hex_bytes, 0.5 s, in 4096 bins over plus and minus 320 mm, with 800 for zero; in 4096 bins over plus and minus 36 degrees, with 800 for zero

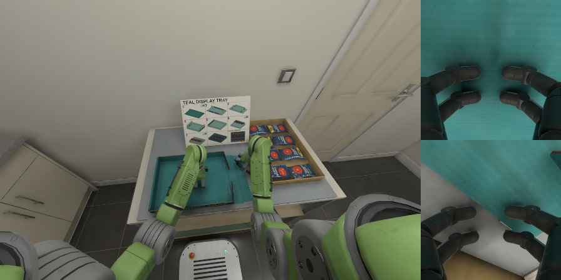R 202 724 412, -4 99 14, -77 -12 63, 32, tips 18 -24 131, 18 24 131, -18 24 131, -18 -24 131. L -60 734 336, 0 100 1, -11 -1 99, 23, tips 19 19 129, 18 -20 129, -18 -20 129, -18 19 129. Base. Camera 742, 0 76 65, 100 0 0

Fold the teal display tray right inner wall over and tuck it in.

82482381A800800800BE78008008008008008008008008008008008007FD806808800800800EAE8007DA7EF80082B7ED80082B7EE8007CE7F0800800800
